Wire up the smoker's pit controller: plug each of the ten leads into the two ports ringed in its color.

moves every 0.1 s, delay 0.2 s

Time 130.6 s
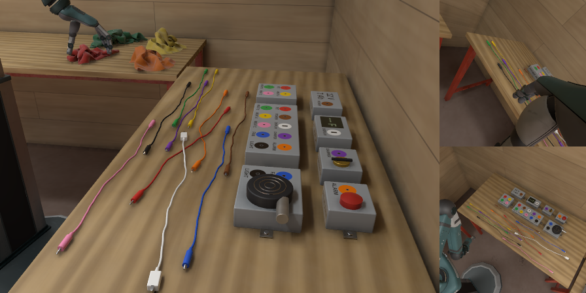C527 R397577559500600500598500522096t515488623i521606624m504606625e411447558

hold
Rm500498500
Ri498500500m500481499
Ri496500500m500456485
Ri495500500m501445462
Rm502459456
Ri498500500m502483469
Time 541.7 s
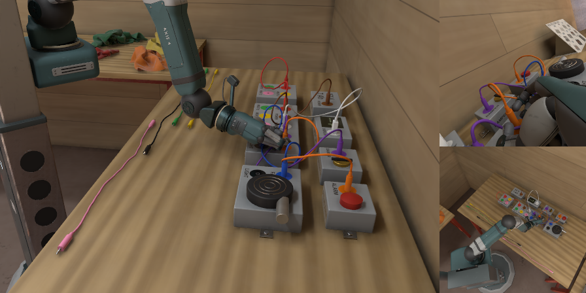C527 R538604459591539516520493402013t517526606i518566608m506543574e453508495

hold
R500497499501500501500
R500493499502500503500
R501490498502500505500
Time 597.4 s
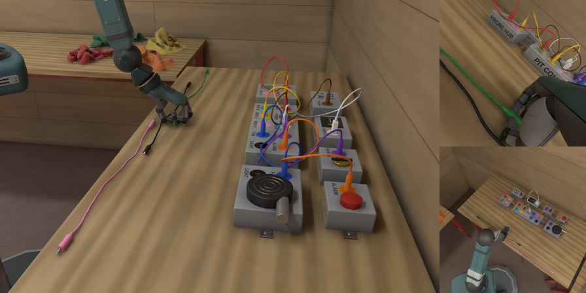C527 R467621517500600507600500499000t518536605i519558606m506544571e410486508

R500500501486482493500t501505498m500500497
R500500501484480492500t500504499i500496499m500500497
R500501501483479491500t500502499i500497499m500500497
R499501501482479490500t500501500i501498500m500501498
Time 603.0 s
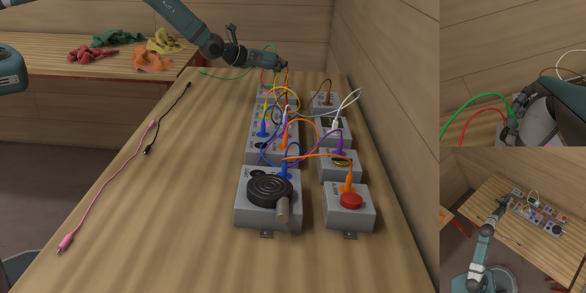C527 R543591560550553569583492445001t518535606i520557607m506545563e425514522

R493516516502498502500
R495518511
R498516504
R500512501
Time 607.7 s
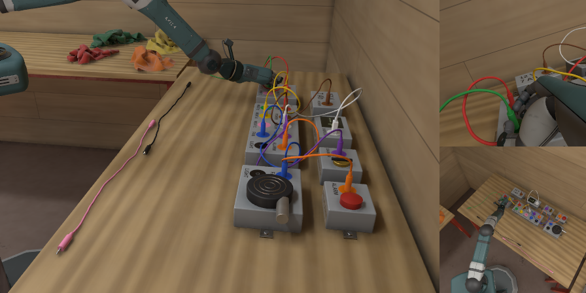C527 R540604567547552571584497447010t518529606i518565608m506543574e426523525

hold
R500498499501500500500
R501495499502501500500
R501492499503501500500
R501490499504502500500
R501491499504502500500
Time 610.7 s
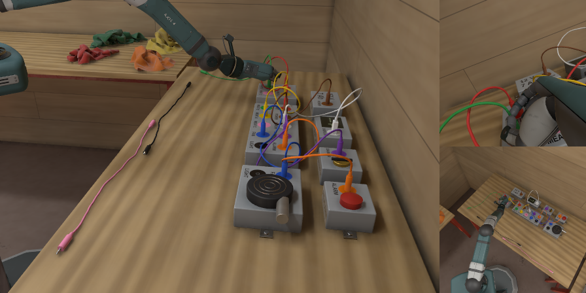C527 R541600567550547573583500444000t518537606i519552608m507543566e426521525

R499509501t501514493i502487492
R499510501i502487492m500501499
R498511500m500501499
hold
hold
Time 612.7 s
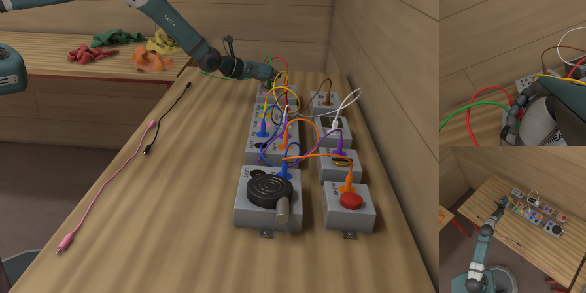C527 R541600567550546573583499444000t519537606i520552607m507545563e426522525

hold
R499507500
R500503499
R500502499t500509495i501493494m500499503
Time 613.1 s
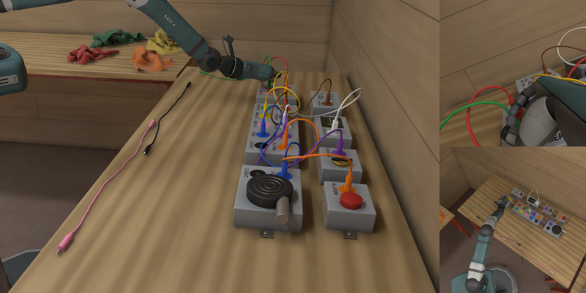C527 R541600567550546573583499444000t519537606i520552607m507545563e426522525

Rt499499499i499504498m500498507
Rt499493501i498512500m500499507
Rt499491502i498513501m500500506
Rt499491502m500500502
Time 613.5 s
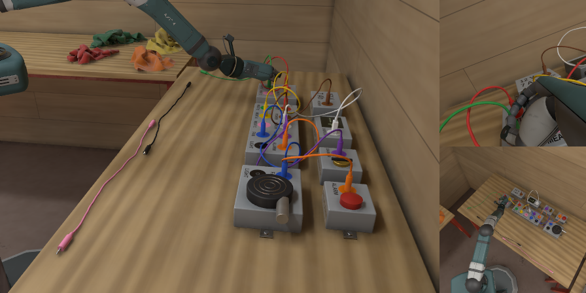C527 R541600567549547573583500444000t519537605i520553607m507544566e426521525

R500499501t500497500m499500504
Ri500501500
Ri500499500
Rm500500501
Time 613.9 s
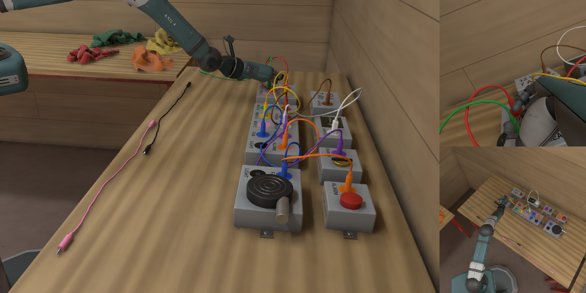C527 R541601567549547573583500444011t517528607i518566608m506543572e426521525

hold
hold
R497496495
R493491490500501500500
R489483486500502500500
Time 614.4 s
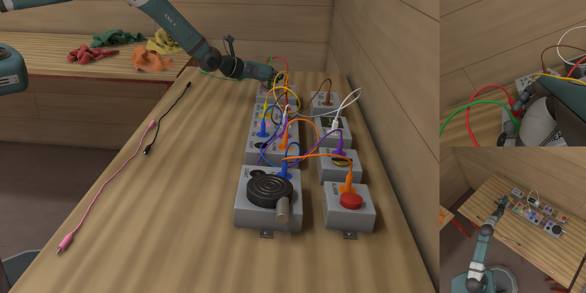C527 R541601567549547573583500444010t518529606i518565608m506543574e426521525

R485478483
R473477482500502500500t500504499i501496498m500500499
R459480483t500501500i500499500m500501500
R447483483t500505498i501495498m500500499
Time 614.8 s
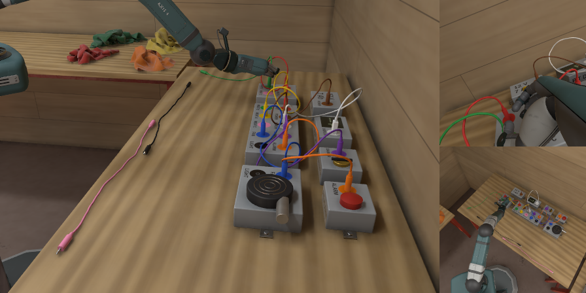C527 R535593560551547572582500442010t518529606i518565608m506543574e424512523

R442486486498499500500t500499500i499500500m500500501
R445493503493495502500t500499501
R452501524487489504500
R466509543481484505500i500501501
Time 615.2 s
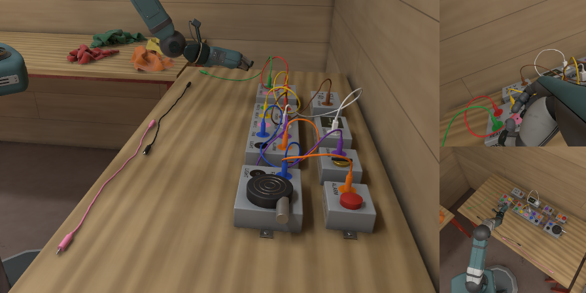C527 R513586553551548571582499442006t518532605i518562607m506543574e415494519

R477513554478480505500
R482515558478479505500
R483515557479478504500
R483515558479477503500
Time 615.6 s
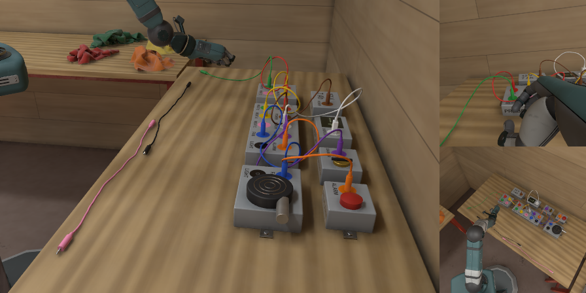C527 R499591570531570564593491465008t518530607i518563608m506543574e408487525

R483514559480477503500
R482515561481476502500
R482516563482476501500
R482516561483476501500
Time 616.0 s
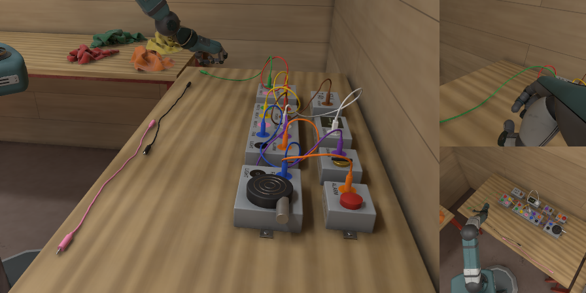C527 R491598593509588547599490500008t518530607i518563608m506543574e406491535

R482515558484477501500
R484513550487480500500
R487511542490483500500
R490508533492487500500
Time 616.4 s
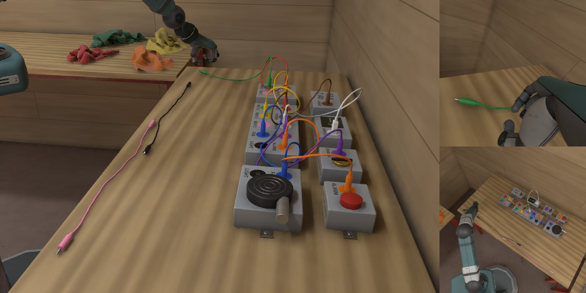C527 R483605617496597524593496536008t518530607i518563608m506543574e406500547

R492506524495491500500
R495503513498495500500
R498501505
hold
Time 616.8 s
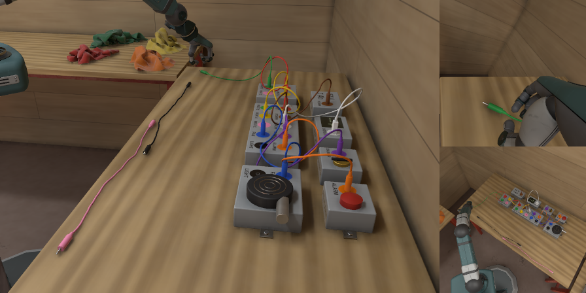C527 R479609629493599512586500551008t518530607i518563608m506543574e405509555

R500500500500500500500
hold
R501500501
R503504505499498499500
R506510510498495498500
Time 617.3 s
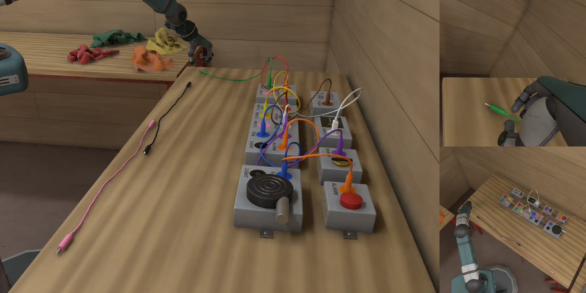C527 R479609629493599512585500552008t518530607i518563608m506543574e405510556

R509516515497494497500
R511519516496493497500
R508520511497495498500
R504519506
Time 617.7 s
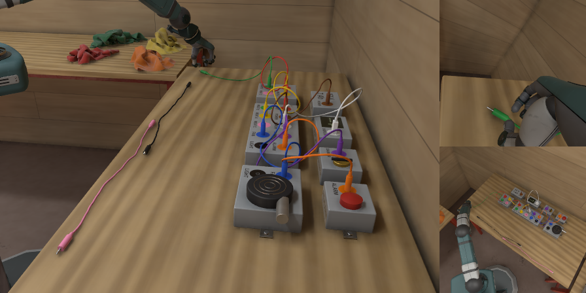C527 R482614634495600508582500558008t518530607i518563608m506543574e406517558

R501515502
R500510500t500505500i500496500
R500505500t500503499i500497499m500500499
Rt500504500i500496500m500501500
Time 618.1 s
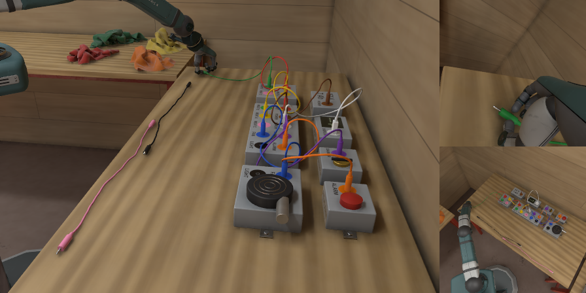C527 R484621636496600506580500561008t518530607i518563608m506543574e408527560

Rt500501499i500498499m500500499
Rt500504498i501495498m500500497
Rt501507496i502493496
Ri501494497m500500497
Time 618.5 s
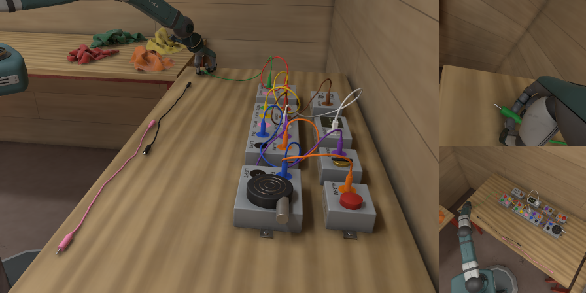C527 R484621636496600506580500560002t518534606i518560607m506543573e408528560

R500500499504504501500i501494498m500500497
R500500499508509502500t500506498m500500497
R500500499512514503500i501494498m500500497
R500501499515517504500m500500497
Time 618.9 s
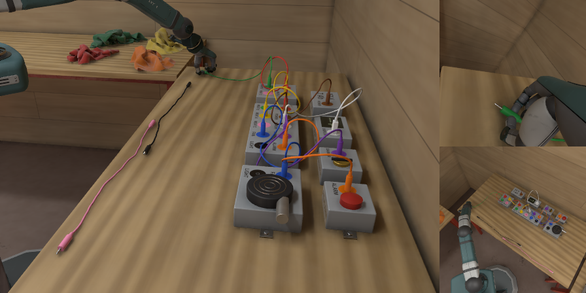C527 R484622636495599510582498557000t518536605i519558606m506543569e408527560

R500501499518518504500t501504498i501495498m500500497
R499502499520519505500t501503499i500496499m500500497
R499502499520519506500t501501500i500497499m500501498
R499502499521518506500i500498499
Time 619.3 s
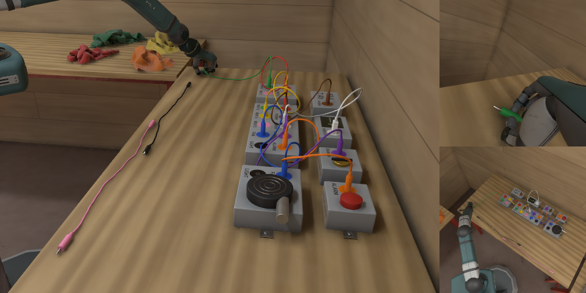C527 R484621637495594533594493534000t517536605i519558607m506544565e408523559

R500503500520516506500t501500500m500501501
R500503500519514506500i500499499m500500503
R499503500517512505500t500500501i500499500m500499504
R499502500514509504500t500501500m500499504
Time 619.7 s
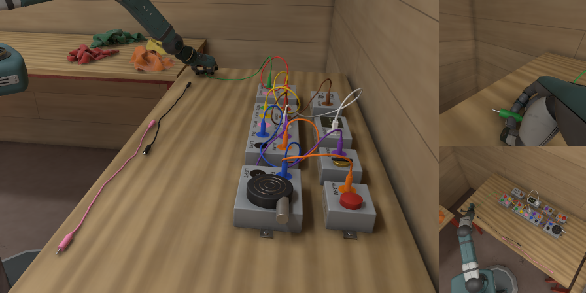C527 R484621638499580560600495508001t518535605i519558607m506545565e408522558

R500500500508505502500t500504499i501496498
R500498500t500508496i501492496m500501500
R500494500m500500497
R500489500t501508496
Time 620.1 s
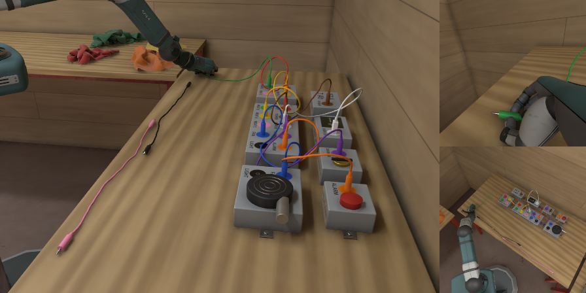C527 R484620638503569572600500497000t518536606i519558607m506543568e408523558

R500483500m500500497
R500481500m500501498
R500487500m500501498
hold
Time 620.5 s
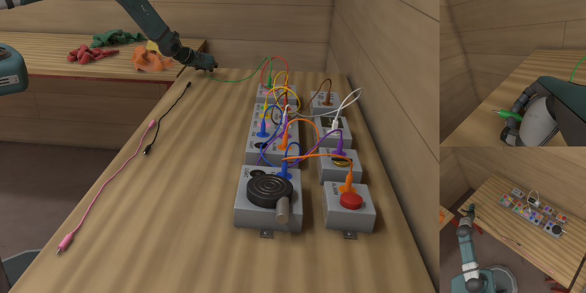C527 R484615638503569572600500497000t518536606i518557607m506544565e408519558

hold
R500500501
R500498500
R501489497499500500500
R503478492499500499500
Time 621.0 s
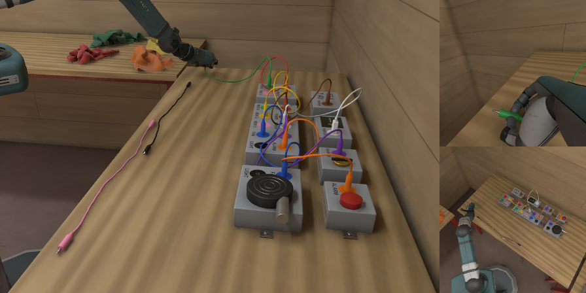C527 R484613638503569572600500497000t518536606i518557607m506545563e407517557

R505464487498500498500
R507456481497500498500
R512456467495501496500
R517463453493501494500
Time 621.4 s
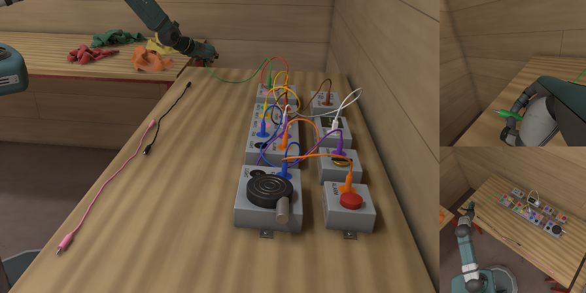C527 R485604635504570571600498497000t518536606i518557607m506545563e406510555

R522477443491501492500
R523490439490501492500
R524496437489502492500
R524496436489502492500
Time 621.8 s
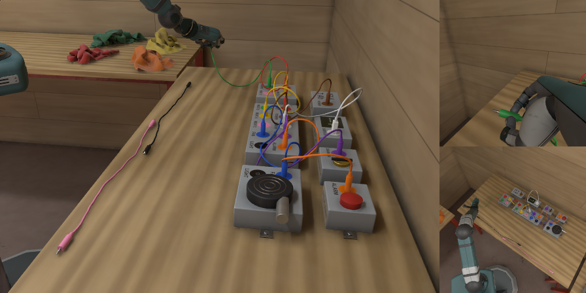C527 R492589617511576564599489496000t518536606i518557607m506545563e405495544

R524496436488502493500
R524496436487501493500
R525494438483499491500
R524493441479495489500
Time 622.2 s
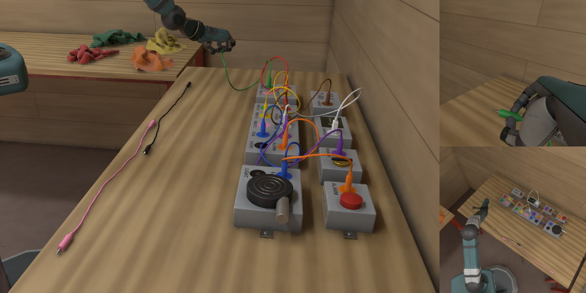C527 R502588590522583551597477496000t518536606i518557607m506545563e407491533

R523492447475492489500
R521492453473490489500
R520491456472489489500
R519492458471489489500
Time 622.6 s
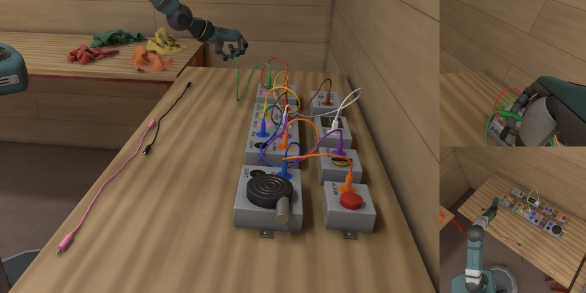C527 R513586565533591527593464510000t518536606i518557607m506545563e409488524

R518493460471489490500
R518494461471489491500
R517494461471490491500
R517496462471490492500
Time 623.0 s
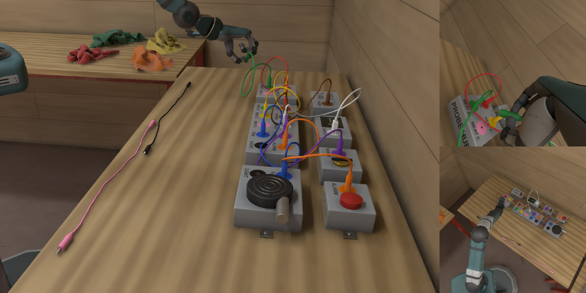C527 R521582547545589495582460541000t518536606i518557607m506545563e411488518

R517499462470490492500
R515505465471490493500
R512518471475492495500
R509530477481494496500
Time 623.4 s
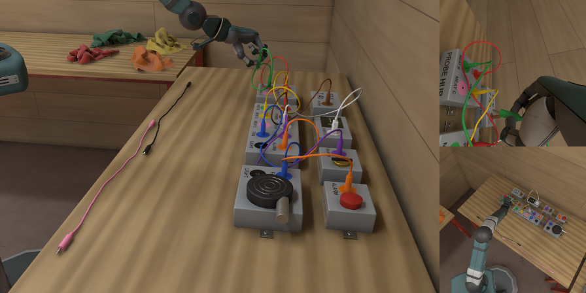C527 R529580530559574468570474567000t518536606i518557607m506545563e413490514

R507532485488496497500
R504526491493498498500
R501513495497499499500
R500504498
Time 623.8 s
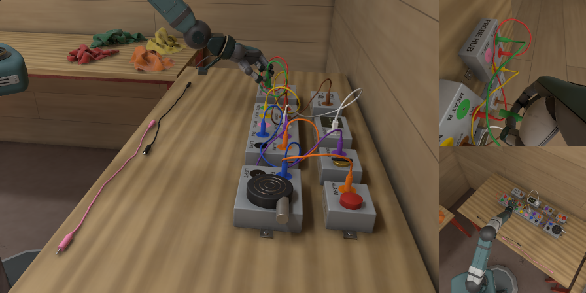C527 R534590520567559455562491578000t518536606i518557607m506545563e419498512

hold
hold
hold
hold
